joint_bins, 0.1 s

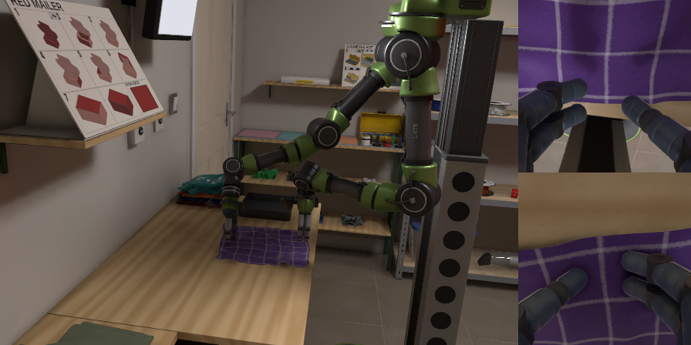R joints -21 35 39 42 -68 90, 597 55 17, 0 0 -100, 11 -99 0, 28, tips 0 -23 146, 12 22 146, -12 22 147. L joints -24 -16 110 36 -76 114, 343 38 52, 0 0 -100, 7 -100 0, 27, tips 0 23 146, 12 -22 147, -12 -22 147. Torso joints 698. Base. Camera 248 1551 678, 16 -95 -27, -98 -18 4

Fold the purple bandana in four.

128 128 128 128 128 128 57 128 128 128 128 128 128 128 128 128 128 128 125 129 130 126 56 128 128 128 128 128 128 128 128 128 128 128 128 128
